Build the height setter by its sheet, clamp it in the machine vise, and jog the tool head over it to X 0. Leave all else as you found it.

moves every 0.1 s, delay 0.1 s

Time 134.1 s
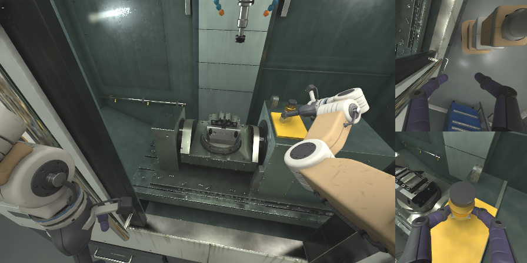C541 R596606400474565571594500535028t500477645i500521646e565579309 L452601278500600500527500404052t500535646i500466647e410497262 E485540

R499497498
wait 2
R500498498t500525490i500464482
Rt500509497i500486496
Rt500499500i500501500
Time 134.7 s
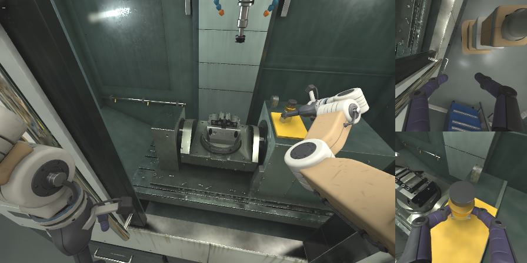C541 R596606400474565571594500535028t500477646i500522647e565579310 L452601278500600500527500404052t500535646i500466647e410497262 E485540

Rt500497500i500503500
Rt500496500i500505500
Rt500489500i500513500
Rt500488500i500511500
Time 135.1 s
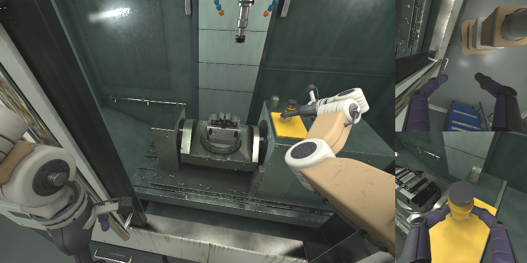C541 R596606400474565571594500534040t500471646i500527647e565579310 L452601278500600500527500404052t500535646i500466647e410497263 E485540

R498499498t500494500i500508500
hold
hold
R499497498500501500500
R499494498500505500500
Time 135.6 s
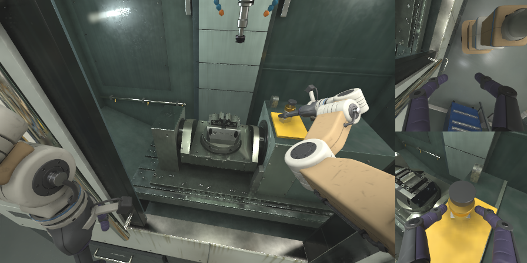C541 R596606400474565571594500534054t500464646i500535647e565579310 L452601278500600500527500404052t500535646i500466647e410497263 E485540

R498491498500509500500
R497488497500514500500
R497486497500518500500
R497484498501519500500
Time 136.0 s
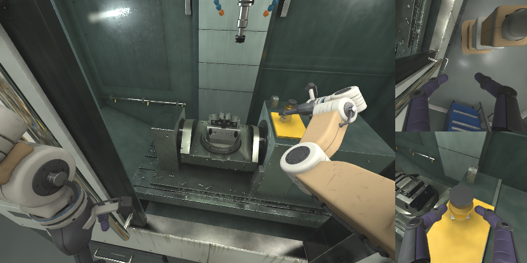C541 R596603400485565574598500520054t500465646i500535647e561583307 L452601278500600500527500404052t500535646i500466647e410497263 E485540

R497484498501519500500
R497485498501519500500
R497485498501520500500
R497484499501520500500
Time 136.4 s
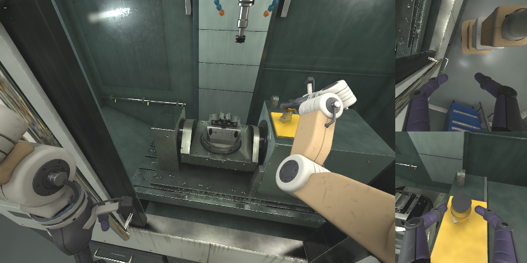C541 R596596400508564576599500489054t500465646i500535647e562588304 L452601278500600500527500404052t500535646i500466647e410497263 E485540

R497484499500519500500e517497503
R498487498500515500500e514493505
R498491497500510500500e508493505
R498494498500505500500
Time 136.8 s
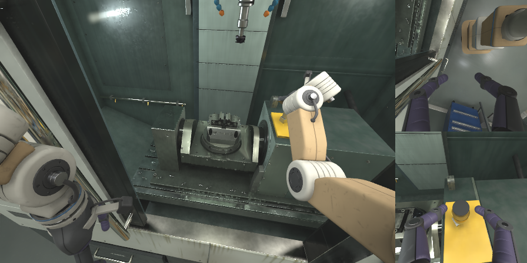C541 R596592400524564573595501469054t500465646i500535647e567586305 L452601278500600500527500404052t500535646i500466647e410498263 E485540

hold
hold
hold
Rt500505500i500495500
hold
